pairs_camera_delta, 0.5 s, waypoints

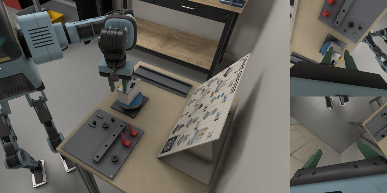R -507 38 445, -3 68 74, 88 -33 34, 110. L -99 -29 775, -2 67 74, -98 -15 11, 36. Base. Camera 1554, 3 -68 -74

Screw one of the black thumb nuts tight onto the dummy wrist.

R: position x=+0 y=+0 z=+0 | L: position x=-46 y=+90 z=+12 rotation rx=+1.1 ry=-33.0 rz=-36.2 | base forward=+0 left=+0 turn_left=+0.0
